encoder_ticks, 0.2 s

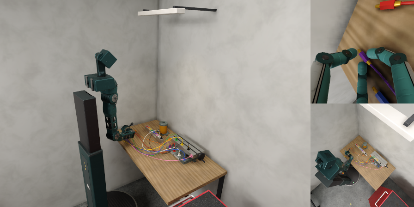R joints -19 -5 77 99 -63 70, 350 298 870, 13 75 -64, -11 -63 -77, 22, tips 0 -20 153, 16 9 152, -16 9 152. Torso joints 784. Base. Camera -559 -1320 1940, 59 71 -37, 77 -64 2
1836,1994,2930,3175,1330,2850,22,0,-20,153,16,9,152,-16,9,152,784,0,0,2048

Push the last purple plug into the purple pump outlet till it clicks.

1834,1991,2930,3179,1336,2847,23,0,-20,152,18,10,153,-17,10,153,784,0,0,2048
